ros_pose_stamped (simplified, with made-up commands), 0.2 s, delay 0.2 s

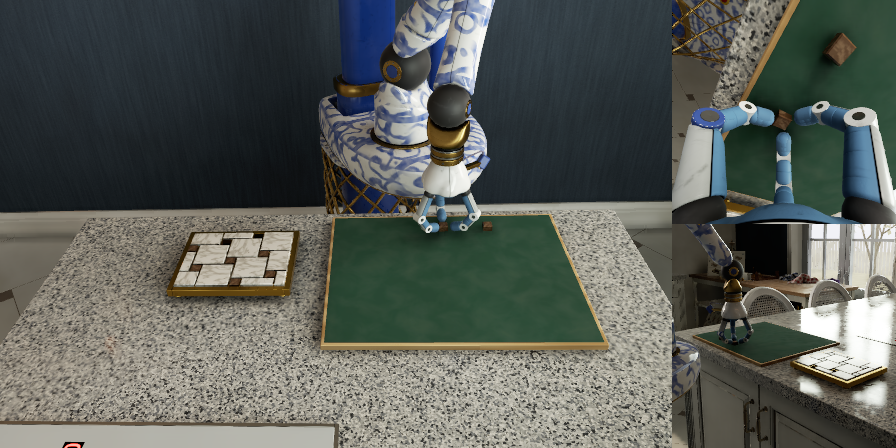R 381 -64 20, 1 1 -100, 95 -32 1, 26, tips 0 -21 132, 18 10 133, -18 10 133. Base. Camera 1227 -547 694, -79 25 -56, 33 94 -5
pose: {position: {x: 0.3812, y: -0.0637, z: 0.0199}, orientation: {x: 0.812, y: 0.584, z: 0.006, w: 0.001}}
gripper: {position: 0.0260}
thumb: {thumb_x: 0.0000, thumb_y: -0.0207, thumb_z: 0.1323}
index: {index_x: 0.0184, index_y: 0.0104, index_z: 0.1329}
middle: {middle_x: -0.0185, middle_y: 0.0101, middle_z: 0.1327}
base: {forward: 0.0000, left: 0.0000, turn_left: 0.000}

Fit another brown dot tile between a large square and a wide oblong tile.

pose: {position: {x: 0.3812, y: -0.0635, z: 0.0201}, orientation: {x: 0.812, y: 0.584, z: 0.006, w: 0.001}}
gripper: {position: 0.0146}
thumb: {thumb_x: 0.0000, thumb_y: -0.0157, thumb_z: 0.1332}
index: {index_x: 0.0128, index_y: 0.0072, index_z: 0.1329}
middle: {middle_x: -0.0135, middle_y: 0.0081, middle_z: 0.1327}
base: {forward: 0.0002, left: -0.0002, turn_left: 0.000}
